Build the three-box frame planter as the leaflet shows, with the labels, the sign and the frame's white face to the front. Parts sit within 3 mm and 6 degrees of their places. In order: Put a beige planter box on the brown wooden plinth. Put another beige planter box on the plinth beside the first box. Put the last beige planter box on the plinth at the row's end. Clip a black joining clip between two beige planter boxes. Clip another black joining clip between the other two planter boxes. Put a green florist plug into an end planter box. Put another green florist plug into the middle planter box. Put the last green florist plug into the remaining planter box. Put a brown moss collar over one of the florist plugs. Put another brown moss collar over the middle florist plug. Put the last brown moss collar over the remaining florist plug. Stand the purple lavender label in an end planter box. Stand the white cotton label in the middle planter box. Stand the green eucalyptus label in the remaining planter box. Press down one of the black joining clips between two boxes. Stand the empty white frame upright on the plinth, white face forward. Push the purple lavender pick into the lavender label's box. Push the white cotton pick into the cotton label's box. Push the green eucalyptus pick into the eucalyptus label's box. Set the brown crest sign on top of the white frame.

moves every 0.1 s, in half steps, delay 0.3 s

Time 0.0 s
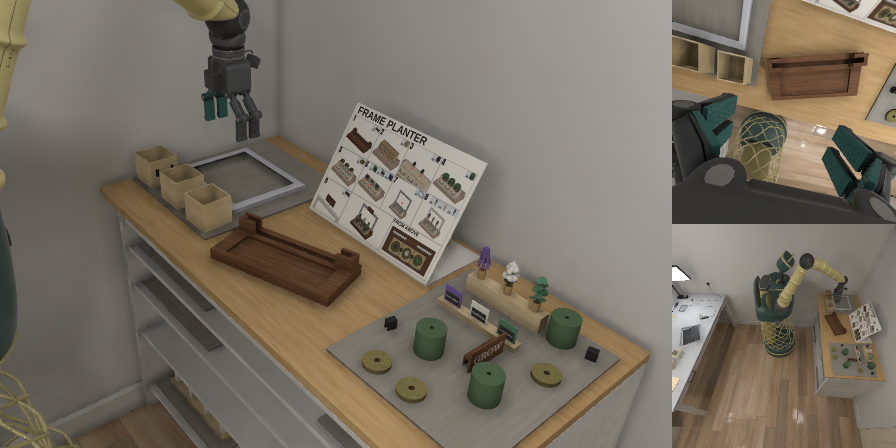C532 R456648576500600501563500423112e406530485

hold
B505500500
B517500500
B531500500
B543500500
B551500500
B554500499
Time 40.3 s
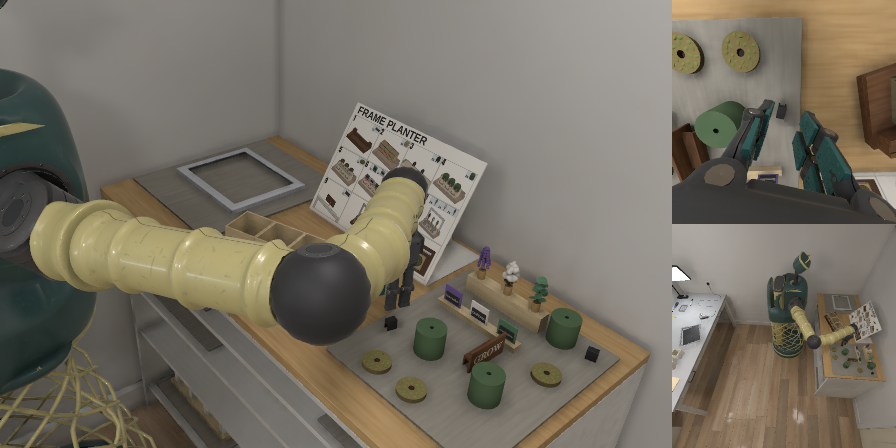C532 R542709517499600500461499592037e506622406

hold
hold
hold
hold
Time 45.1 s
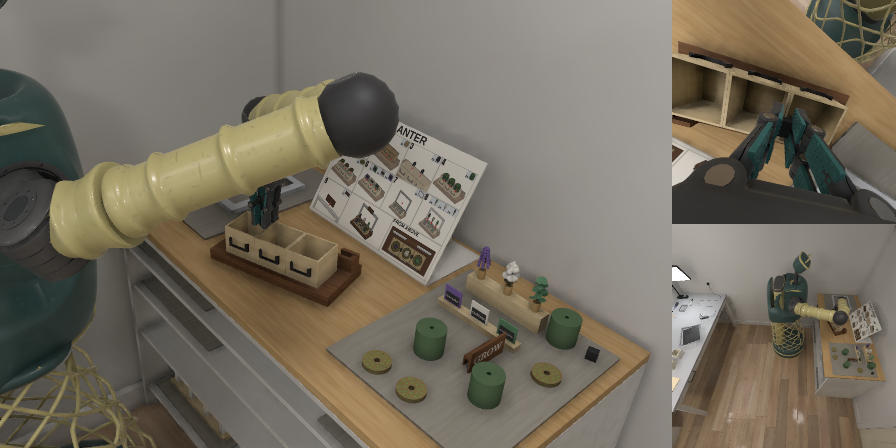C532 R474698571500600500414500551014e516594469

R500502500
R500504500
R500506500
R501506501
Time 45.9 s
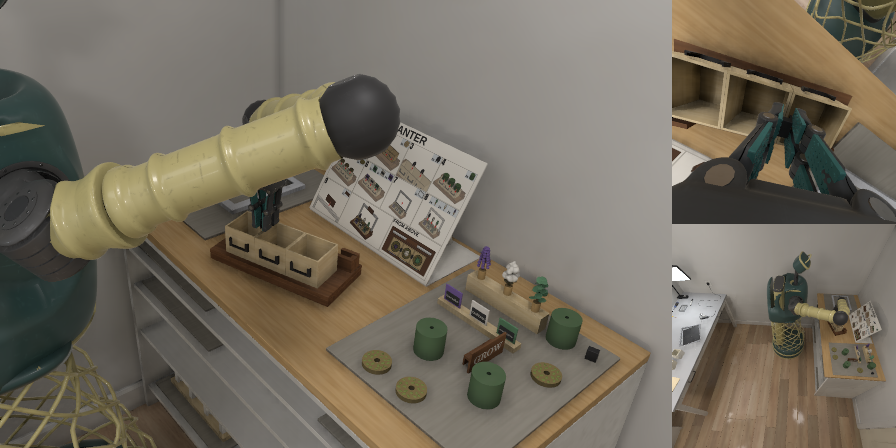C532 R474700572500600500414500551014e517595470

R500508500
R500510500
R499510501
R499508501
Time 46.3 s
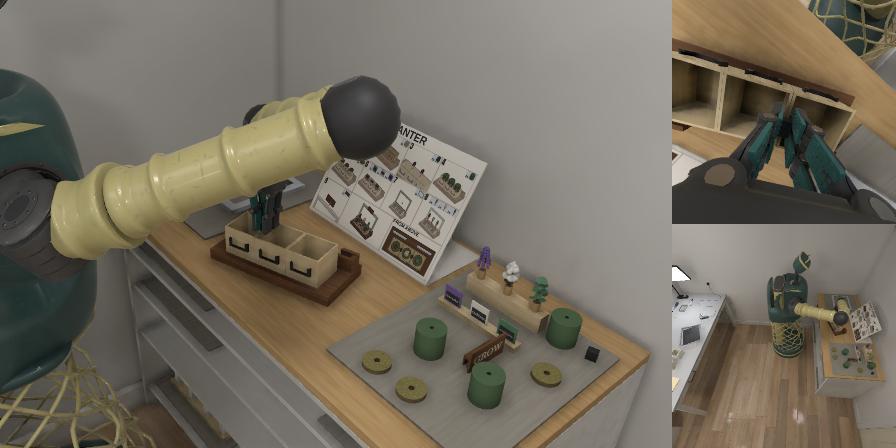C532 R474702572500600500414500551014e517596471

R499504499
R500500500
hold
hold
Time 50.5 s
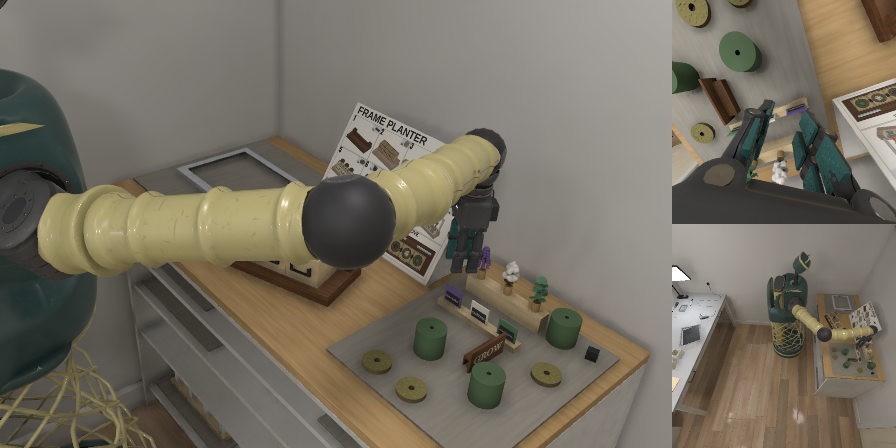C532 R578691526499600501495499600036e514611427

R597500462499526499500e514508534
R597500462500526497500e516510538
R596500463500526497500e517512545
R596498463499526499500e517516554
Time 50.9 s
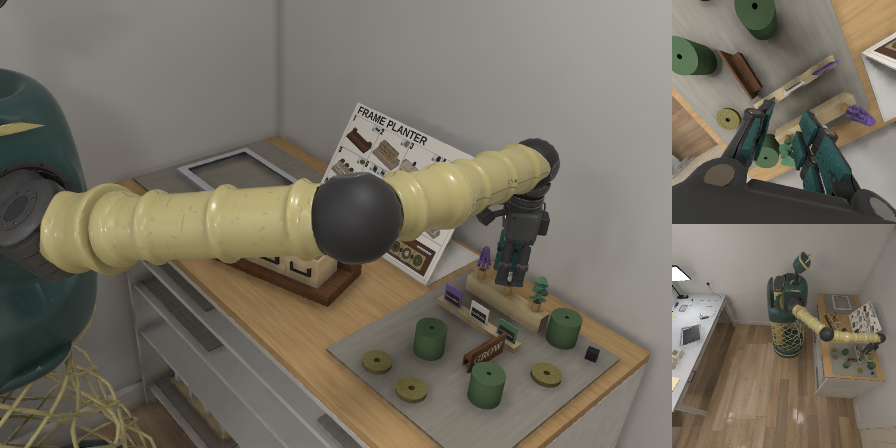C532 R599691517499600500515500599036e516612432

R597498464499528499500e520524562
R593508466499526496500
R583524467499522496500
R568542474499518499500
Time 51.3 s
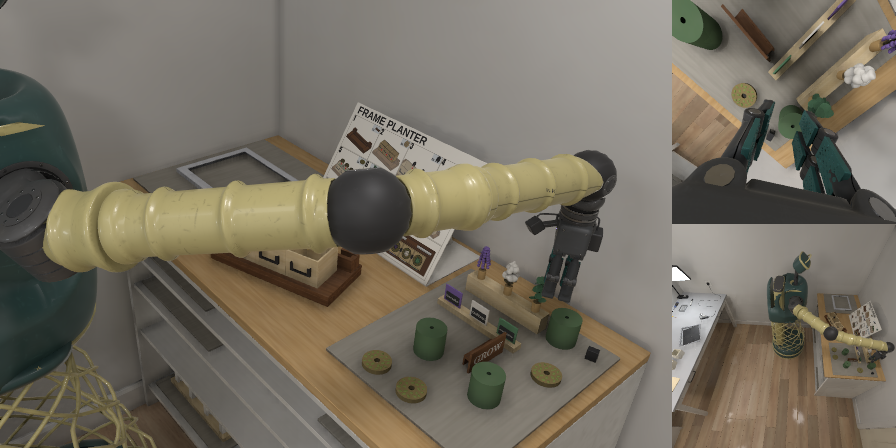C532 R620691508499600501535500594036e520615442

R545558486499512499500
R525568494499508496500
R511570497
R503560500
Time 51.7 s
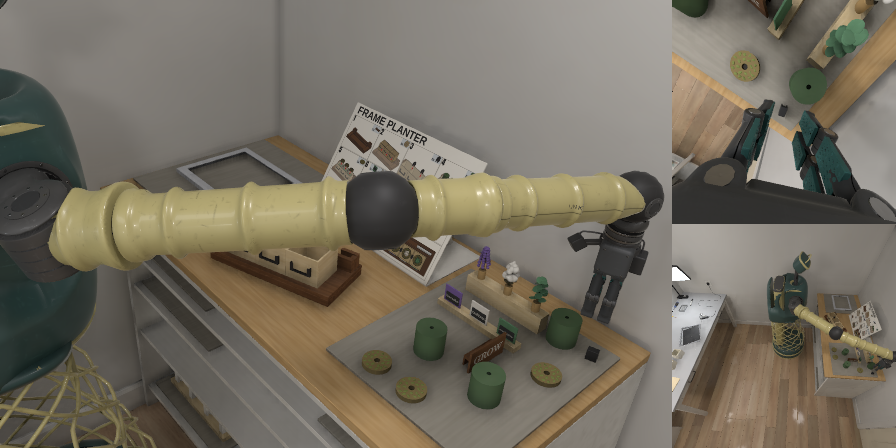C532 R637697500499600501549500587036e525624457

R500546503
R500530503
hold
hold
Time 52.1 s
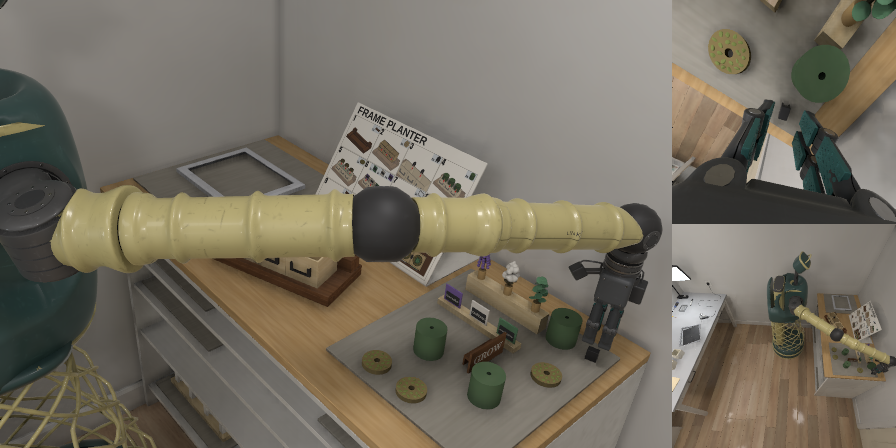C532 R640712499500600500552500586036e527633462

hold
hold
R496510501500502500500
R494522503
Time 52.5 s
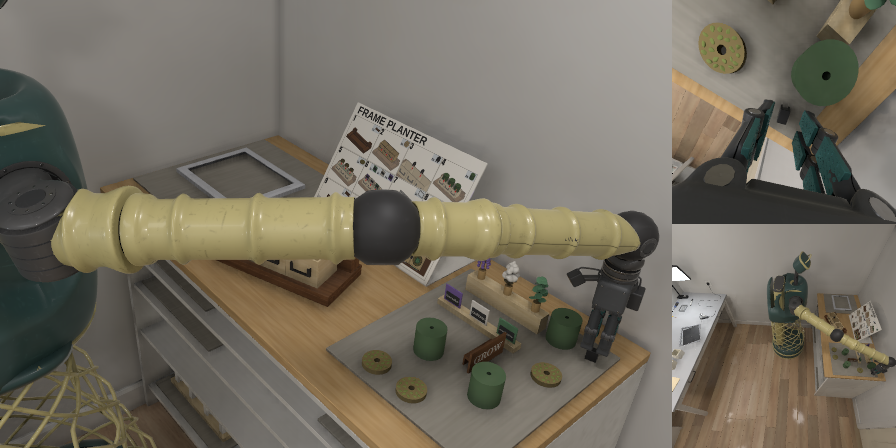C532 R640714499500600500552500586036e527635463

R496526501
R496526501
R497522500e503518497
R497516500
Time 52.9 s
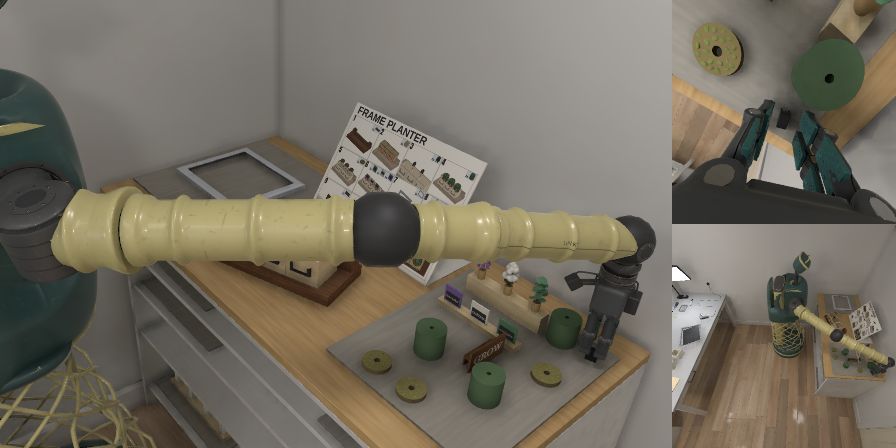C532 R639718500500600500552500585036e527635462

R499508501500502500500
hold
R499498501500500500500
R497498500500500500471
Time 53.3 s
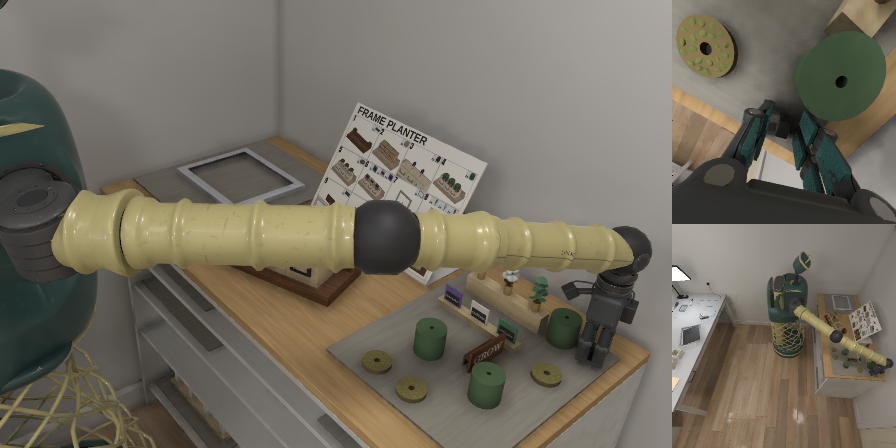C532 R639723500500600500552500585036e528639462

hold
hold
hold
hold
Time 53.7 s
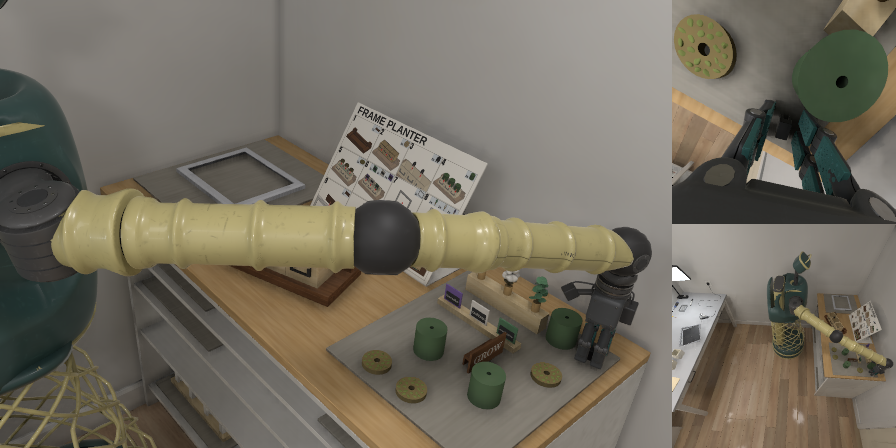C532 R639723500500600500553500585026e528639462

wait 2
R499478501
R499454501
R497426500
R497406500
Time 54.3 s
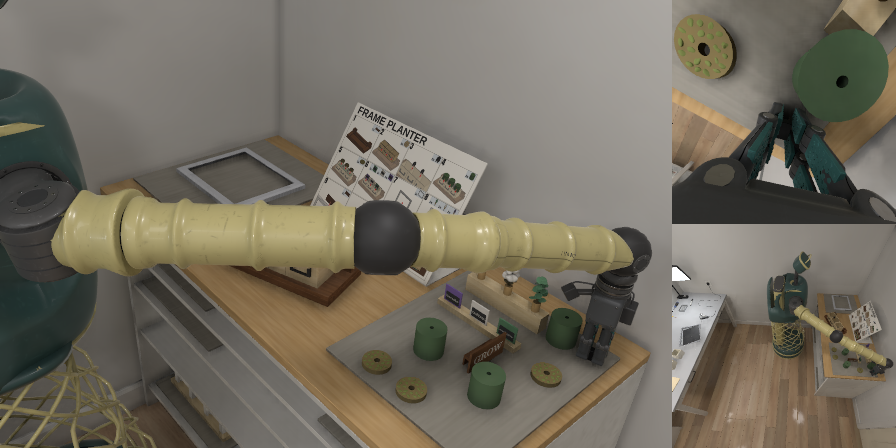C532 R639723500500600500553500585014e528639462

R492398503
R482402507500504500500
R451428519499514501500e483446449
R421458531499524501500
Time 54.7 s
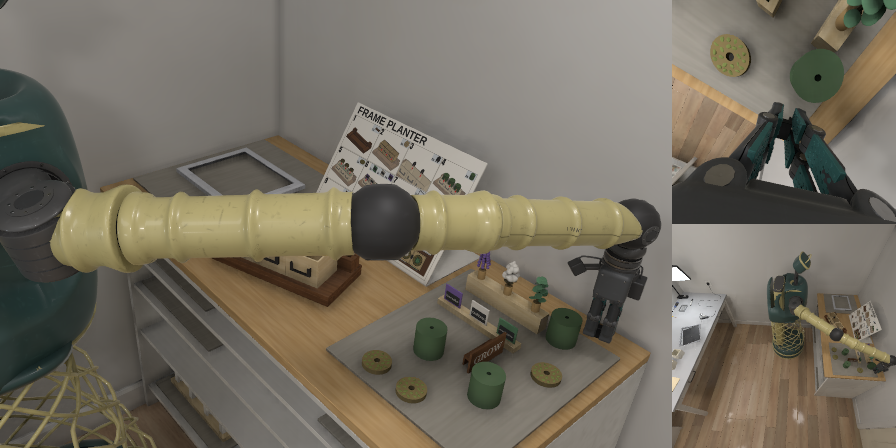C532 R639706500500600500553499585014e527631461

R405480538501528501500
R400492541501530501500
R398498540500530503500
R398498540500530503500e479478451
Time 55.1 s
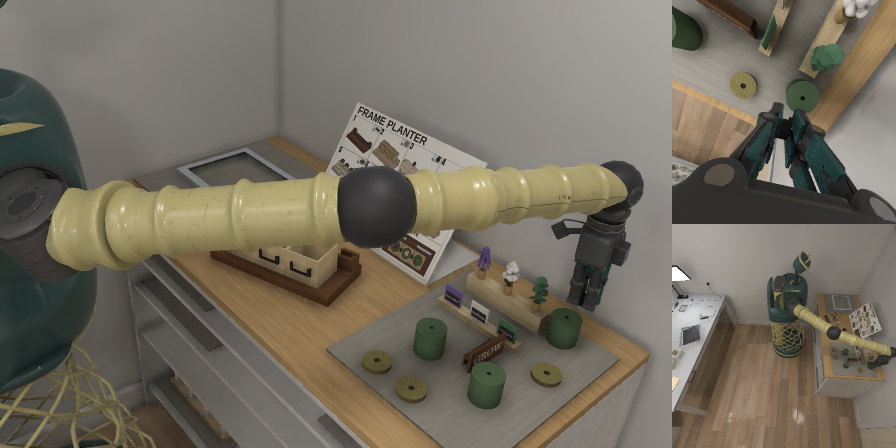C532 R627693505501600500563500577014e523619450

R400498538501530501500
R400498538501530501500
R400498541500530503500
R400498541500530503500e486482480
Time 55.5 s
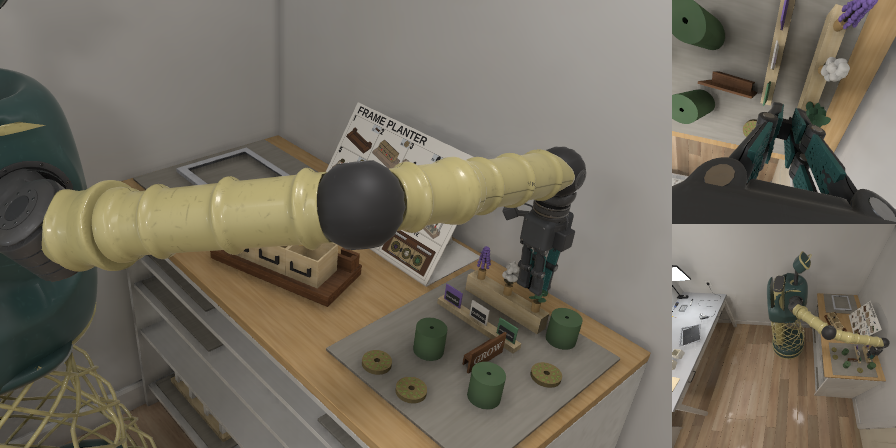C532 R605692514501600500579499561014e517611437

R400498541500530503500e487486482
R400500538500528503500
R401500540500530503500
R401498540501530501500e490478499
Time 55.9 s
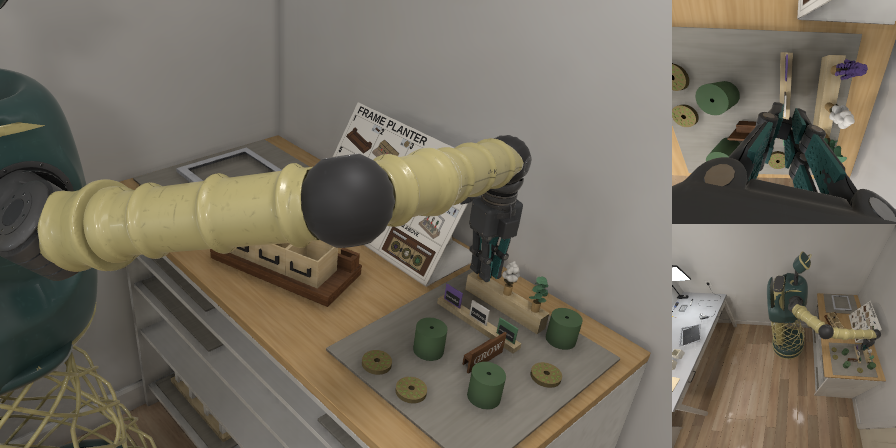C532 R584692523501600500591499542014e513606430

R400498541501530501500e492480500
R400498538500530503500e494478509
R401498540500530503500e493472516
R400500541500528500500e493470521
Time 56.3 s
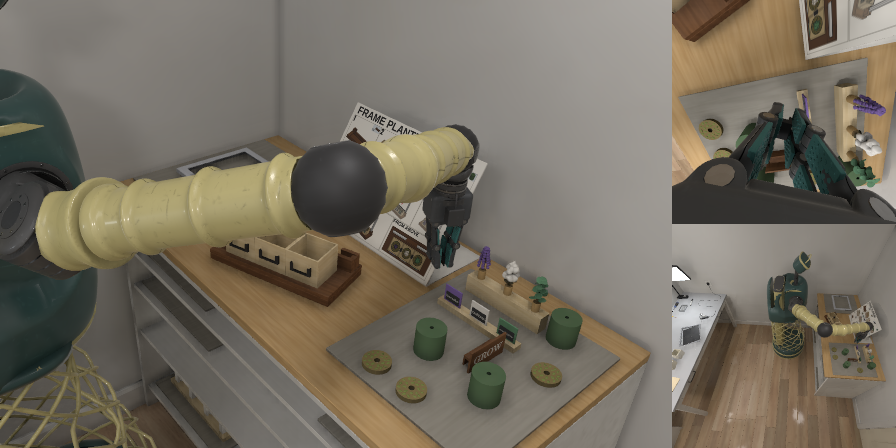C532 R562691532501600500598499520014e510600429

R400500541500528500500e494470525
R400498541500530503500e494468531
R401498540500530503500e493466535
R401498540501530501500e492464540
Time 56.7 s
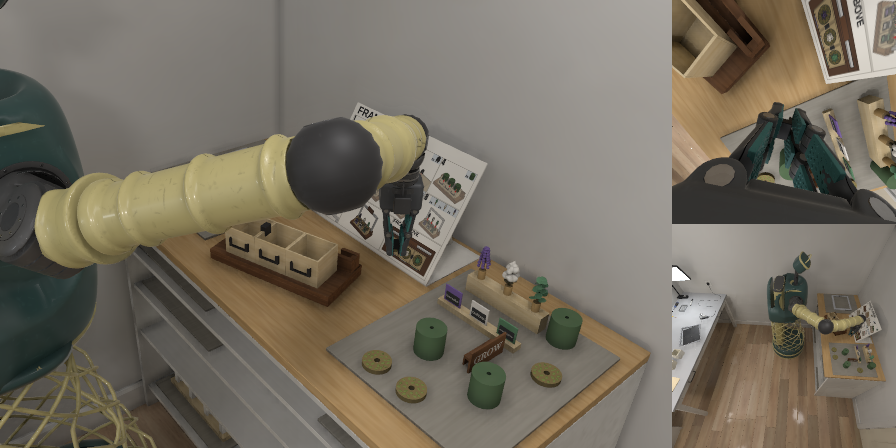C532 R540691541501600500600499498014e508594431

R400498541501530501500e492460545
R401500540500528503500e490460552
R401502540500528503500e487460558
R404504540501528501500e487462561
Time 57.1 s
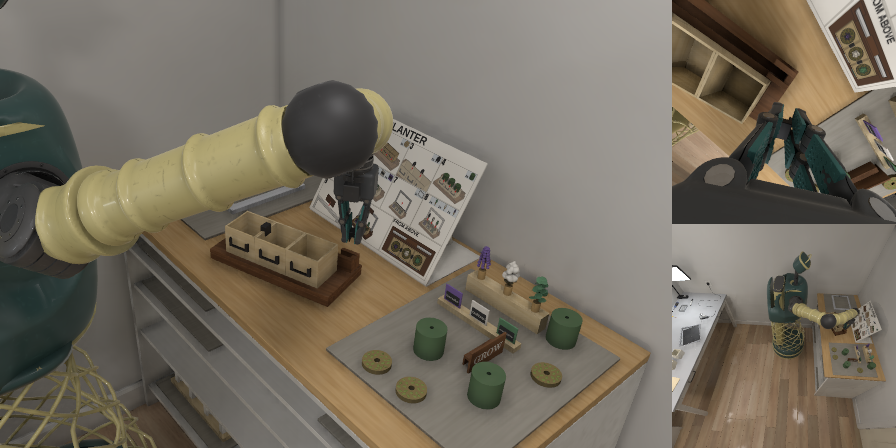C532 R519690550501600500597499475014e507586439

R419516533501524501500e493472561
R438532526500518503500e499486558
R465538516500512503500e504500541
R486534506e507508524
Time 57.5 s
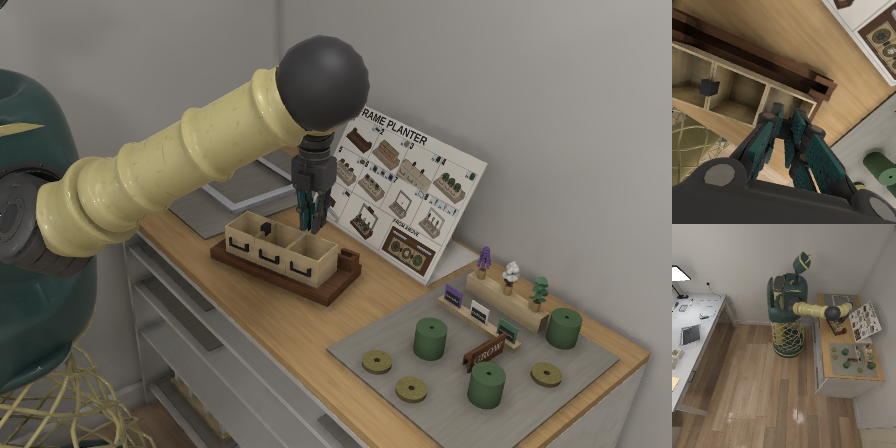C532 R498691558501600500590499455014e504577452

R496518501e507506510
R499506501e503502503
hold
hold
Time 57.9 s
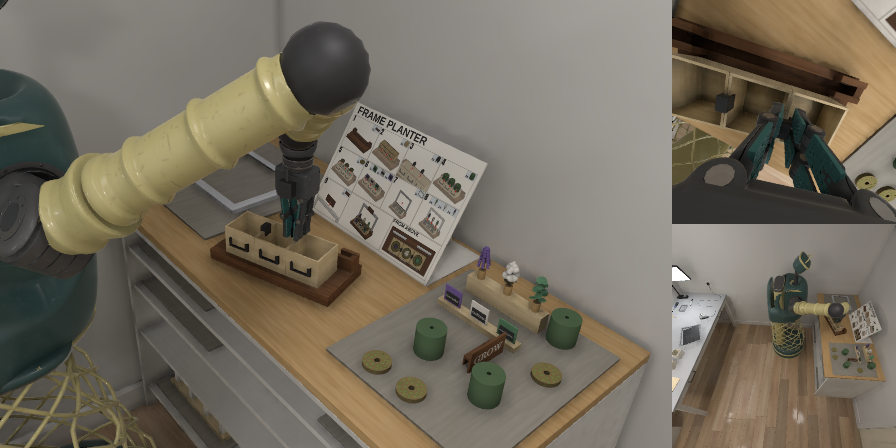C532 R492699561500600499586500449014e505575461

hold
R500502500
R500504500501500499500
R500506500
R499506499
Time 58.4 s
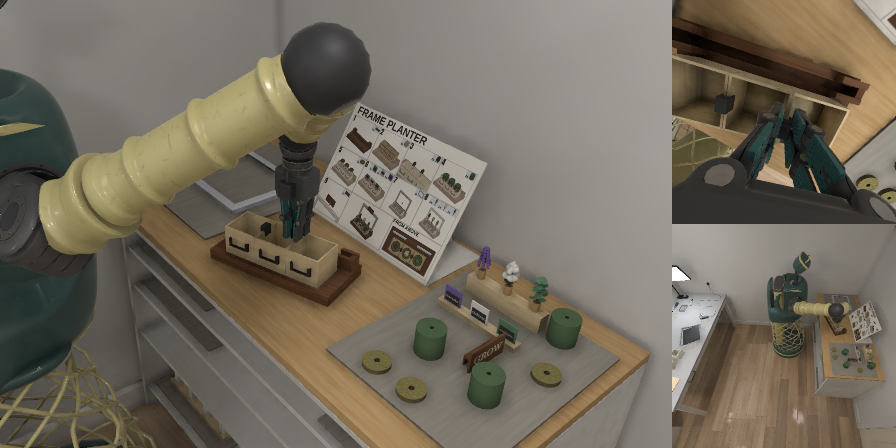C532 R492699561500600500586500449014e505576462

R499506499
R499508501
R499510501
R500510500
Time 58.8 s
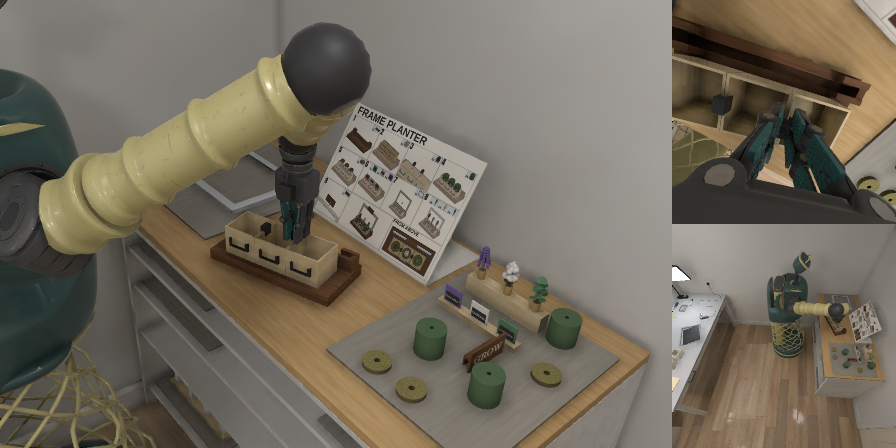C532 R492700561500600500586500449014e505576462

R500510500
R500510500
R499508501e504506504
R499508501e506506503
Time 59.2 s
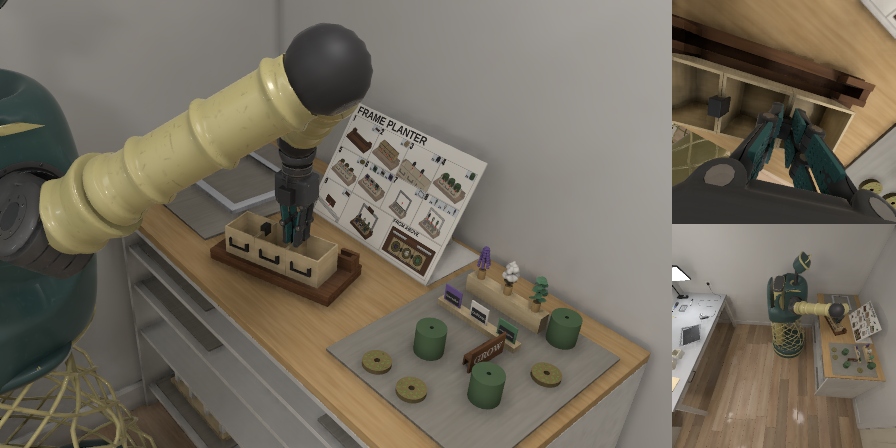C532 R492702561500600500586500449014e505576463

R499506499500502500500e503504503
Re501502501
hold
hold
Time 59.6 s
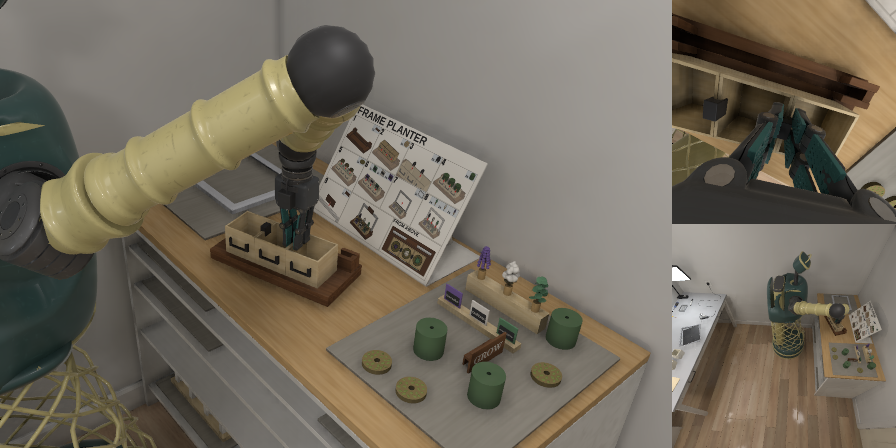C532 R492704561500600500586500449014e506577464

R500500500
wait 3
R499500501500500500514
R500502500500500500513
R500504500
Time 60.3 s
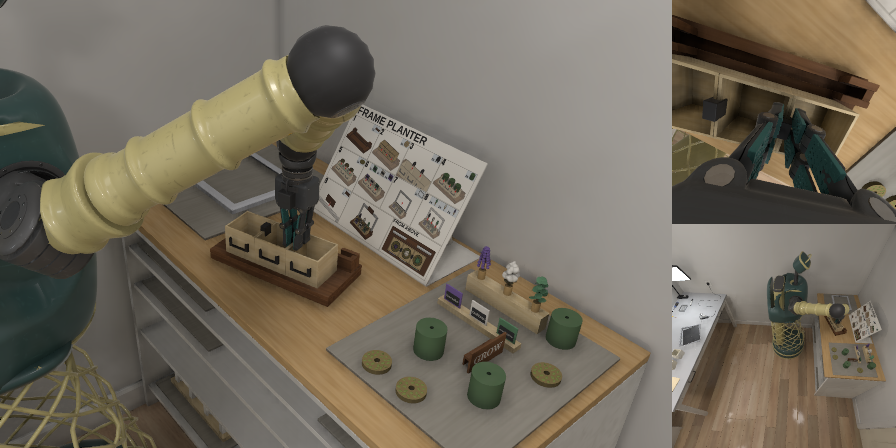C532 R492704561500600500586500448014e506577464

hold
hold
hold
hold
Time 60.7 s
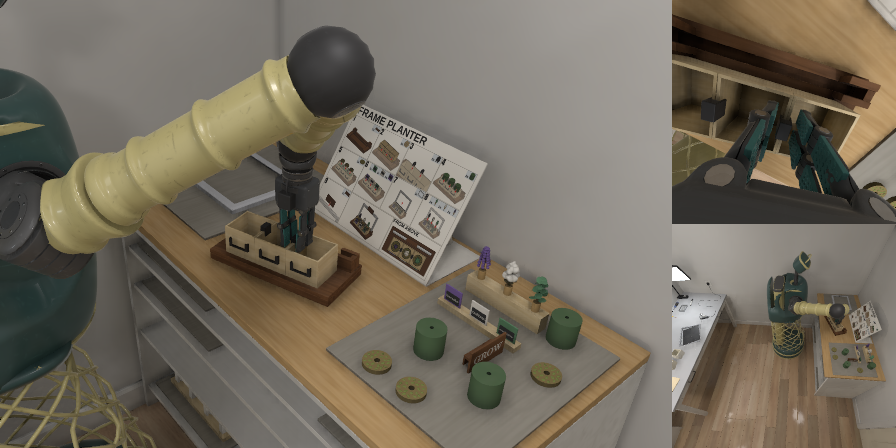C532 R492705561500600500586500448027e506577464

hold
R497492500
R497476500
R503462497
R511456491500506500500e489490466
R524460482500516500500e490494456
R542472466500528500500e491498446
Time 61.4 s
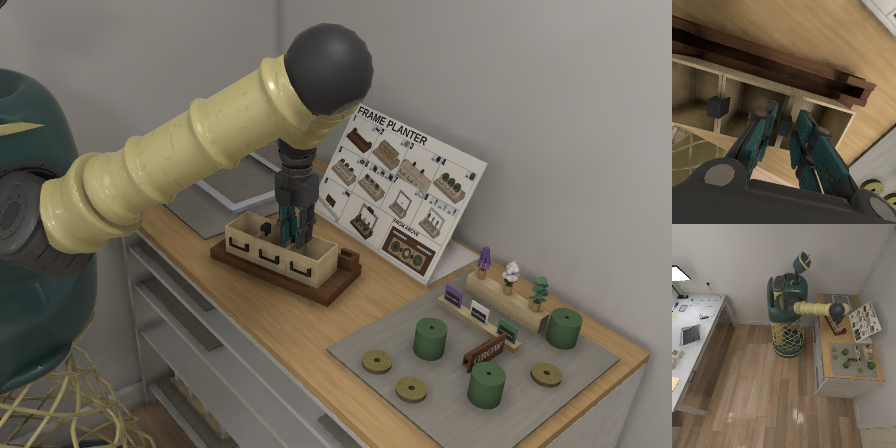C532 R492701561500600501586500448027e506576463

R559484452499538499540e491504438
R572494439499546499540e491510432
R578502433499550501540e491514429
R582504432499552501530e490514434
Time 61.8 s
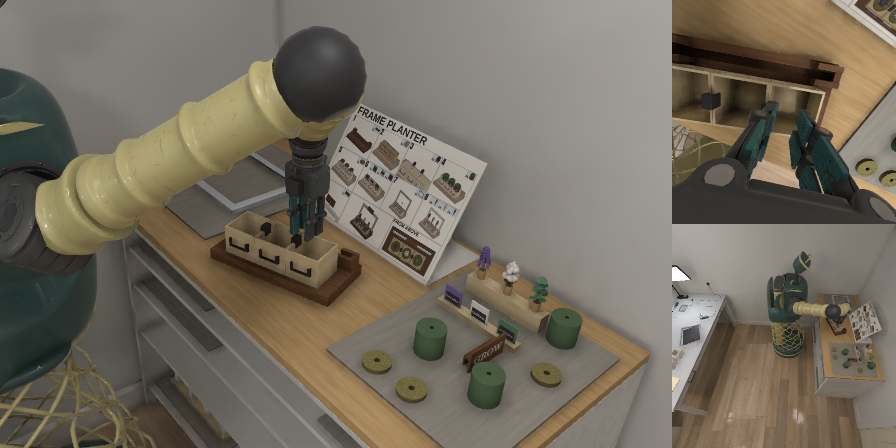C532 R499694555500600501576500435027e503575453

R582504432499552499500e489514438
R583504430499552499500e489514443
R583506430499554499500e489514449
R582504432499554499500e489514452
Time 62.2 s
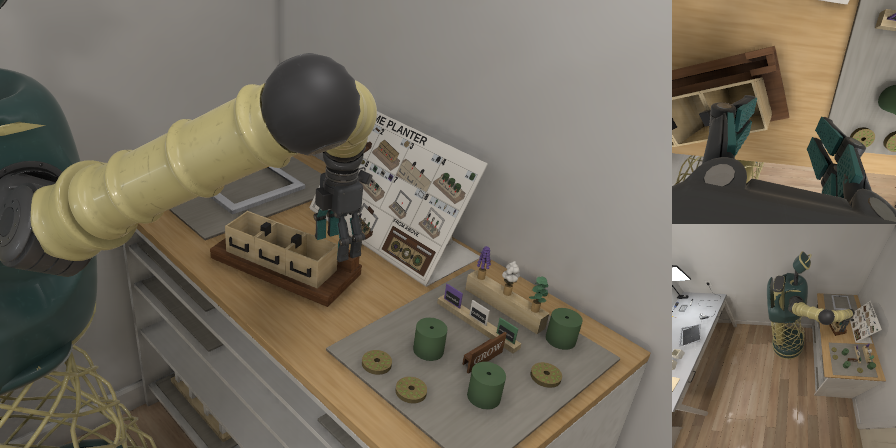C532 R516694540499600501547501412078e501578438

R582504432499552499500e490514459
R583504430499552499500e490512465
R582504432499552499500e491512469
R582506432499552499500e493510476
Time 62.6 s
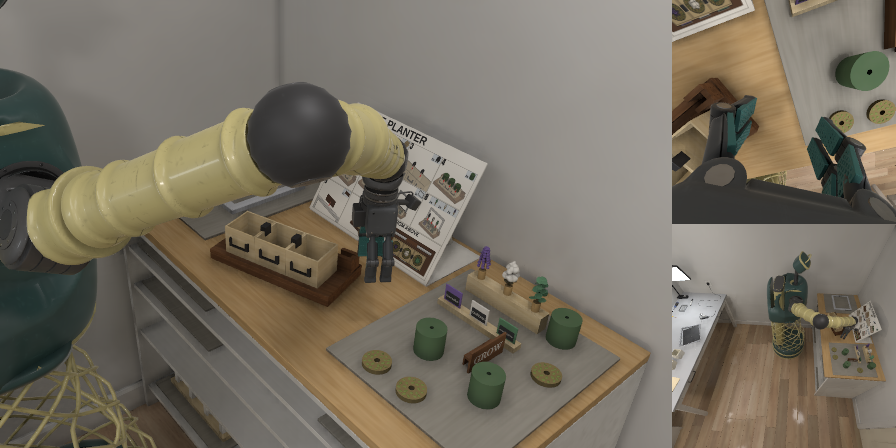C532 R534695524499600501508501400078e498582425

R578512436499550499500e497510483
R562526449499542499500e504514493
R544536465499528499500e510514501
R524538482499514499500e513514507
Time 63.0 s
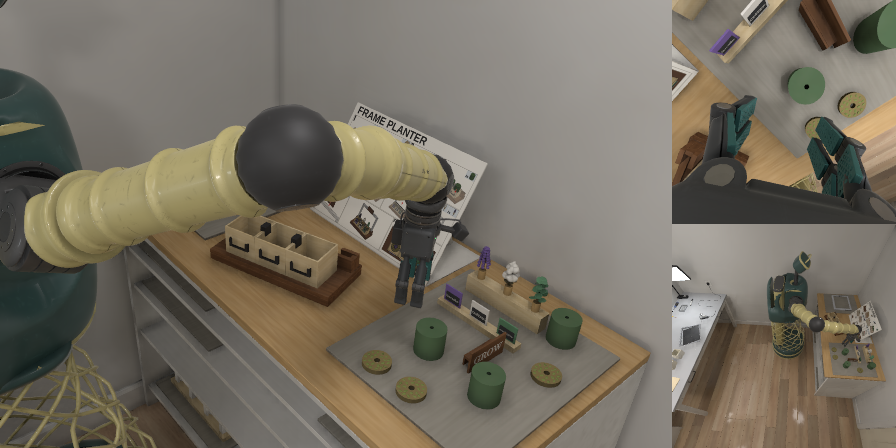C532 R552697509499600501469501405078e496585417

R510528493499506499500
R500514500
hold
hold
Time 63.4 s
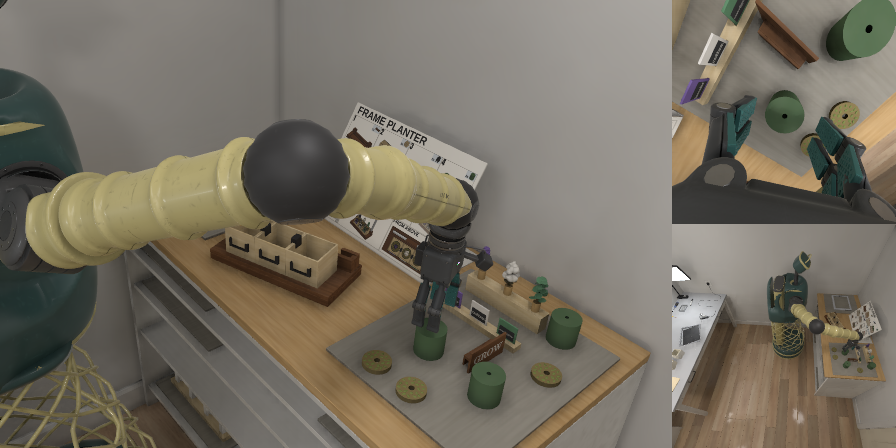C532 R560704502499600501452500412078e498589416

hold
R497512500
R496524501499500499500
R497526503
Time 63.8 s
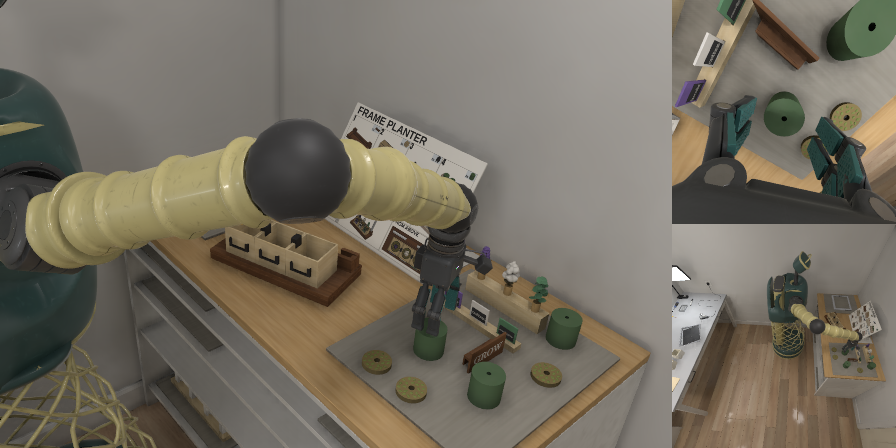C532 R560705502499600501452500412078e499589417

R499522501e507512501
R499512499e504510496
R499504499
hold
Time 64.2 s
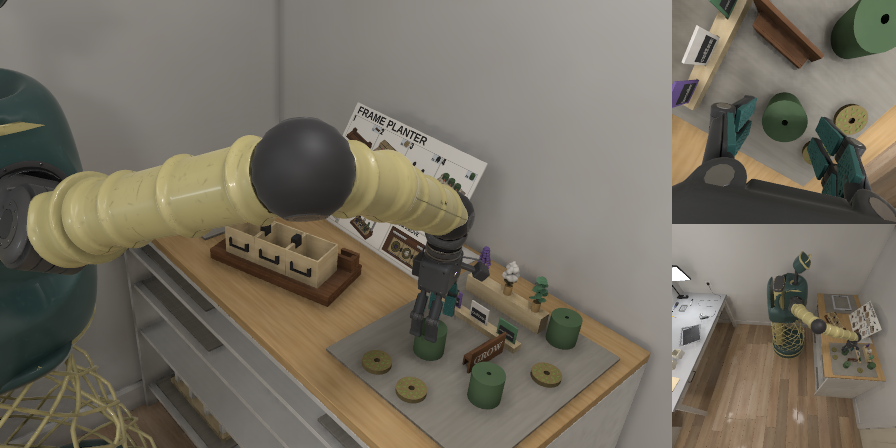C532 R560710502500600500452500412078e500590418

R497498503500500500469
R499498501
hold
hold
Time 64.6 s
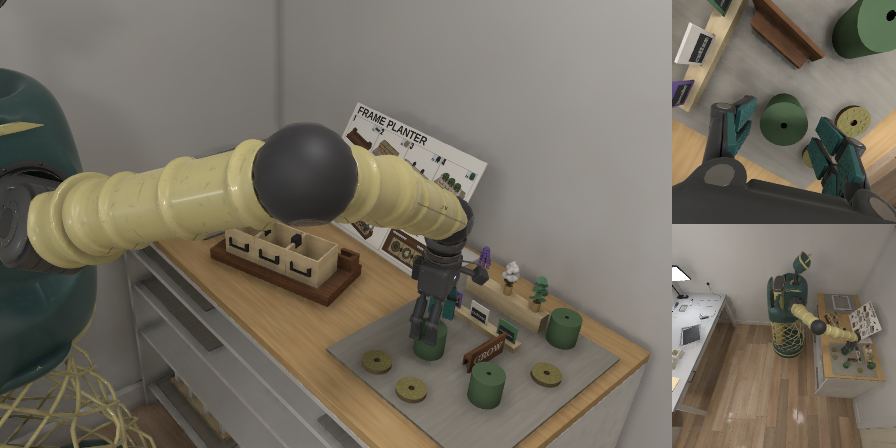C532 R560711502500600500452500412078e501591418

hold
hold
R499478501
R497454503
R486430511e477474489
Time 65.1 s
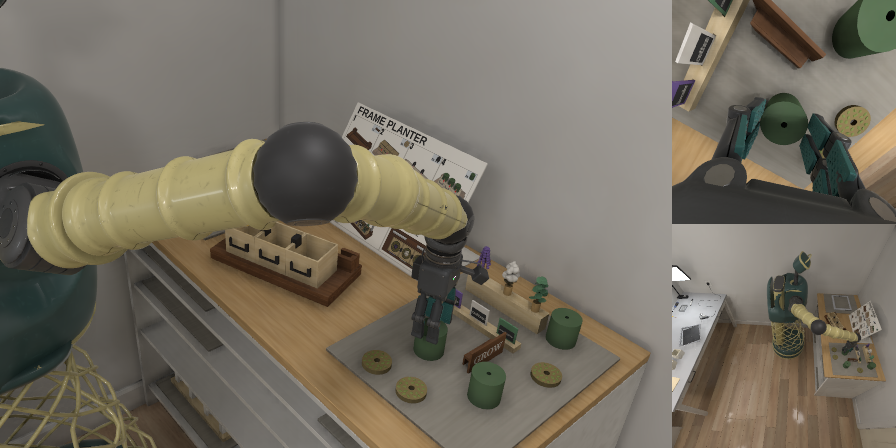C532 R560711502500600500452500412058e501591418

R470420521e475468492
R446438540e479462507
R425462558e486458525
R415476568500502500500e490458535
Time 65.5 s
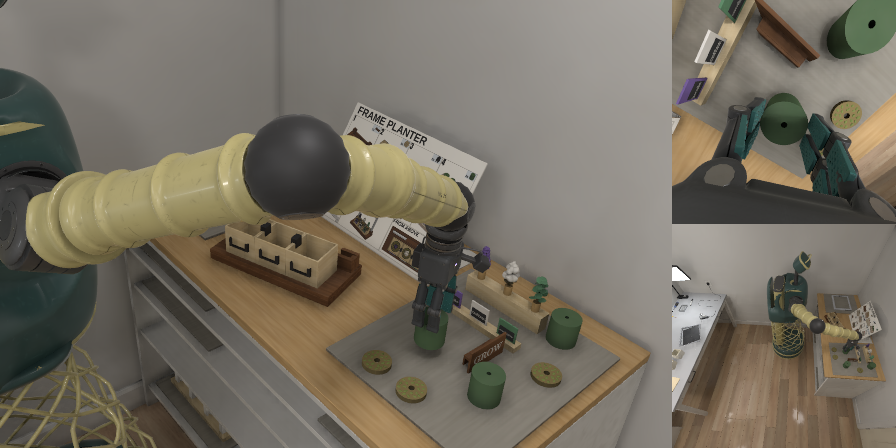C532 R559702503500600500452500412058e497587416

R413480568e492462537
R411482567e493464541
R413484565e493464547
R411484567e492462551
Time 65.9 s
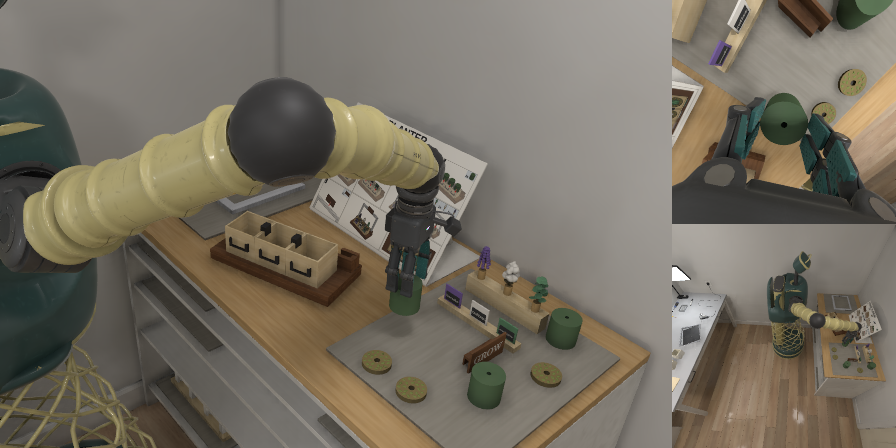C532 R544692514501600500451500413058e494578421

R411482567e492464554
R411482567e490464555
R413482568501502501500e489464559
R413484568e487466564
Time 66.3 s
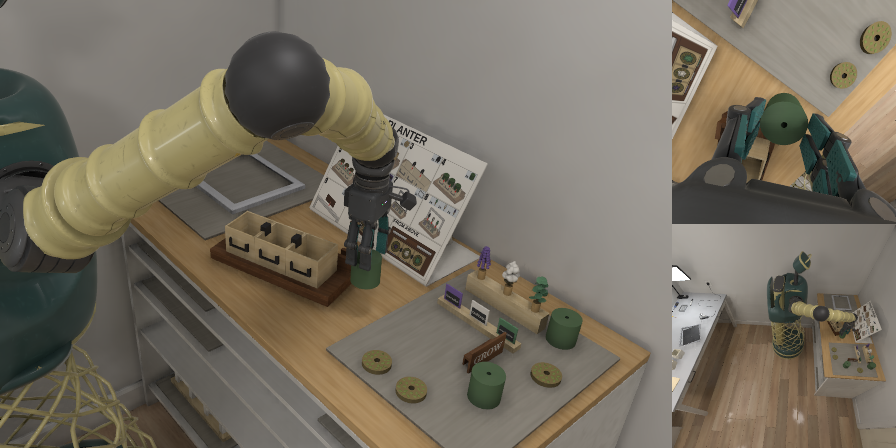C532 R525688529501600500451500413058e492569432

R413484568e486466565
R413484568e483468568
R413482565e480468568
R411482567e479470572
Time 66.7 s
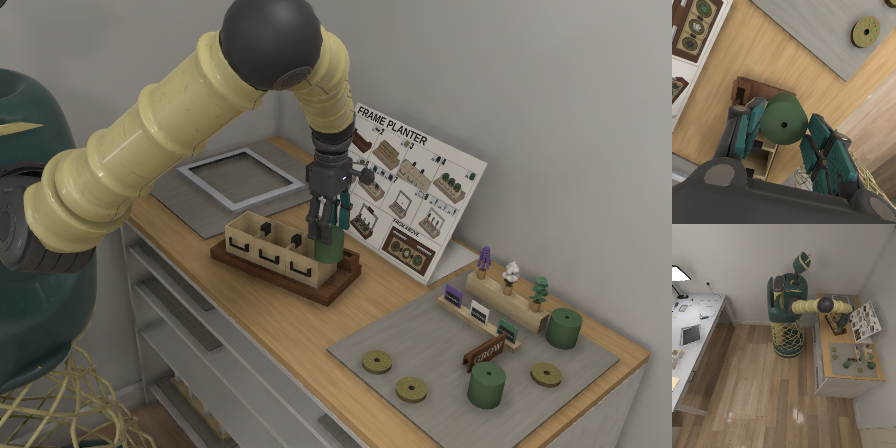C532 R507684544501600500450500413058e489560446

R413484568500502503500e478472574
R413486568e475474574
R414488567e473478572
R425502558e479484572
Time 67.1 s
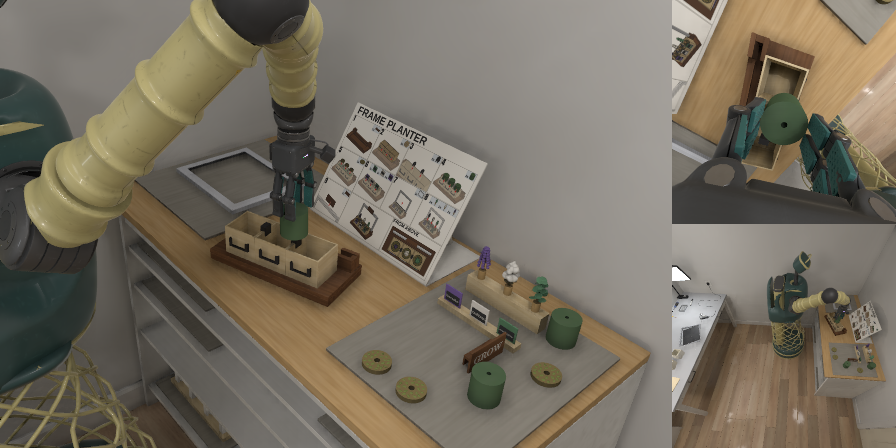C532 R488681559501600500450500413058e484552462

R439520547e485492569
R465532530e496500552
R486532514e504506533
R496520504
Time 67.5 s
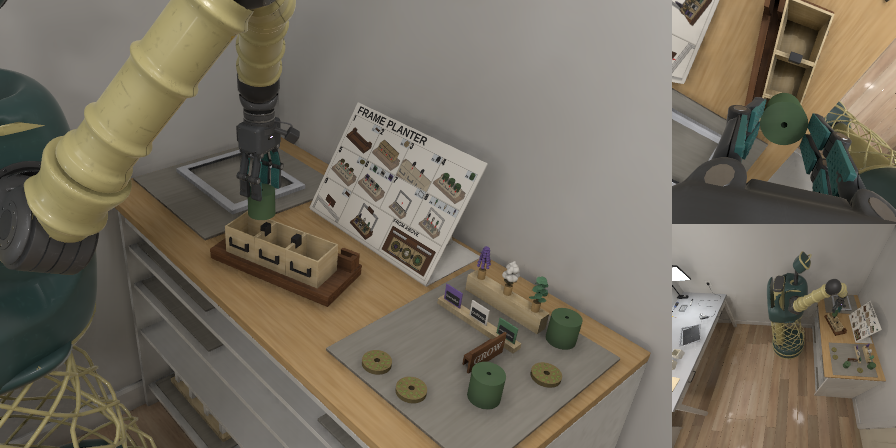C532 R470679573501600499449500414058e478546480

hold
hold
hold
R500514500
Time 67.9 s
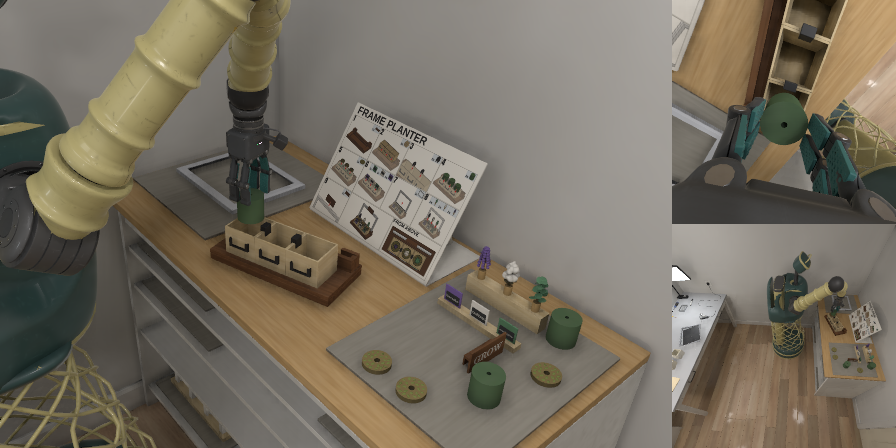C532 R465685577500600499449499414058e478547489

R499530501501502499500
R499540501
R499544501e510512532
R500546500e511516534
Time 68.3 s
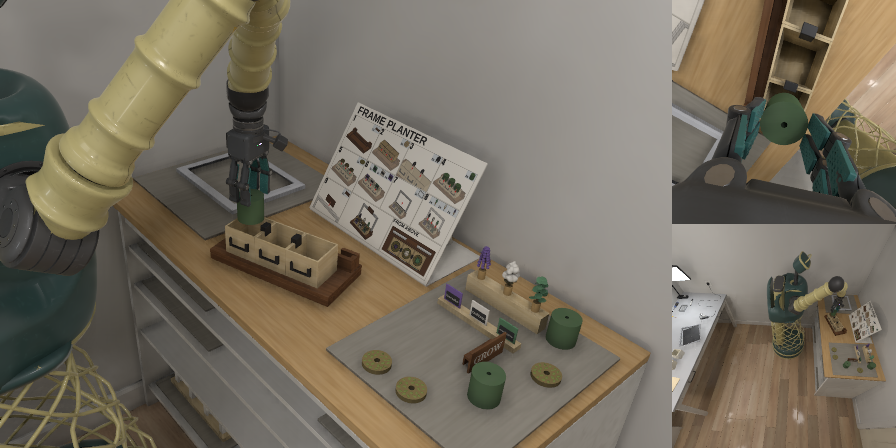C532 R465686577500600500449500414058e478547490

R501546499
R497538500
R497526500500500500500
R500512500
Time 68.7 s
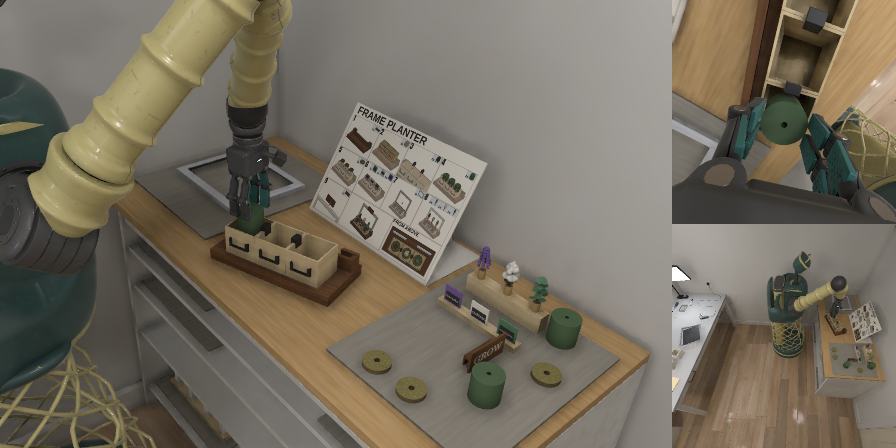C532 R465696577500600500449500414058e479549497

R500504500
hold
hold
R499500501500500500515
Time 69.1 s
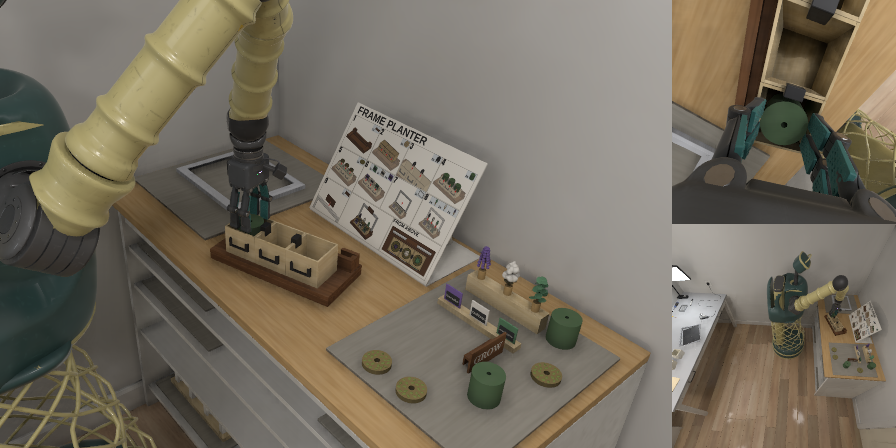C532 R465702577500600500448500414058e479551503

R500500500
hold
hold
hold
